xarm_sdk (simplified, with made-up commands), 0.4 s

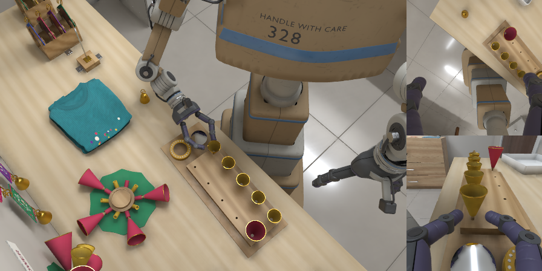R 164 -216 58, 71 66 -26, 68 -73 0, 28, tips 0 -23 146, 0 22 147. L 400 91 426, 0 0 -100, 0 -100 0, 126, tips 0 75 146, 0 -74 147. Base. Camera 658 -201 1130, -43 -2 -90, -9 100 2
right.set_servo_cartesian([163.7, -215.8, 57.6, -179.6, -75.1, 42.5])
right.set_gripper_position(192)
right.move_thumb(0.0, -22.7, 145.9)
right.move_index(0.0, 22.3, 146.7)
left.set_servo_cartesian([399.5, 91.2, 425.5, -179.9, 0.1, 0.0])
left.set_gripper_position(850)
left.move_thumb(0.0, 74.5, 146.0)
left.move_index(0.0, -74.0, 146.6)
base.move(0.0, 0.0, 0.0)

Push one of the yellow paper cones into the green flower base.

right.set_servo_cartesian([164.7, -216.7, 56.8, -179.5, -75.1, 42.5])
right.move_index(0.0, 23.0, 146.7)
left.set_servo_cartesian([399.2, 91.2, 425.9, -180.0, 0.0, 0.0])
